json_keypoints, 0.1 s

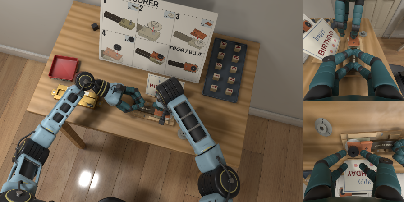R 569 -15 867, 14 1 -99, -5 100 0, 31, tips 19 -24 131, 19 23 131, -19 22 130, -19 -23 130. L 542 93 855, 9 -88 -47, -99 -10 0, 0, tips 19 5 131, 19 -8 131, -19 -7 131, -19 6 130. Base. Camera 177 -91 1964, 33 12 -94, 35 -94 0
{"right": {"points": [553.2, -15.6, 985.8, 570.7, -39.9, 866.9, 568.2, 10.8, 867.0], "thumb": [18.9, -23.5, 130.7], "index": [18.6, 23.4, 131.0], "middle": [-18.6, 22.2, 130.3], "ring": [-18.6, -22.5, 130.3]}, "left": {"points": [530.9, 198.4, 911.4, 531.9, 92.0, 855.1, 551.8, 94.0, 855.2], "thumb": [18.6, 4.9, 130.6], "index": [18.6, -8.1, 130.6], "middle": [-18.6, -6.9, 130.6], "ring": [-18.6, 6.2, 130.2]}, "base": [0.0, 0.0, 0.000]}

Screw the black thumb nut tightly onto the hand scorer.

{"right": {"points": [553.1, -15.6, 985.2, 582.0, -23.3, 866.2, 547.7, 14.4, 866.4], "thumb": [18.9, -23.9, 130.7], "index": [18.6, 23.7, 130.8], "middle": [-18.6, 23.6, 130.9], "ring": [-18.6, -23.2, 130.3]}, "left": {"points": [530.9, 198.4, 908.9, 531.2, 92.2, 852.2, 551.7, 94.2, 852.2], "thumb": [18.6, 2.6, 129.0], "index": [18.6, -5.2, 129.1], "middle": [-18.6, -1.5, 128.7], "ring": [-18.6, 3.6, 128.5]}, "base": [0.0, -0.1, 0.000]}
